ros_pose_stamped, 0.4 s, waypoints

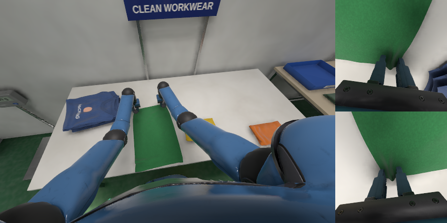R 696 -105 837, 14 1 -99, -3 100 0, 24. L 685 118 837, 15 0 -99, -3 100 0, 26. Base. Head -12 55. Camera 100 -15 1597, 56 -12 -82, -21 -98 0
right_pose: {position: {x: 0.6960, y: -0.1053, z: 0.8372}, orientation: {x: -0.015, y: 0.997, z: 0.002, w: 0.071}}
right_gripper: {position: 0.0243}
left_pose: {position: {x: 0.6850, y: 0.1177, z: 0.8370}, orientation: {x: -0.017, y: 0.997, z: 0.000, w: 0.073}}
left_gripper: {position: 0.0258}
base: {forward: 0.0000, left: 0.0000, turn_left: 0.000}
head: {pan: -0.211, tilt: 0.961}

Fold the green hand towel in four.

right_pose: {position: {x: 0.6949, y: -0.1009, z: 0.8352}, orientation: {x: -0.015, y: 0.997, z: 0.000, w: 0.070}}
right_gripper: {position: 0.0135}
left_pose: {position: {x: 0.6842, y: 0.1138, z: 0.8350}, orientation: {x: -0.016, y: 0.997, z: 0.001, w: 0.072}}
left_gripper: {position: 0.0131}
base: {forward: -0.0001, left: -0.0005, turn_left: 0.000}
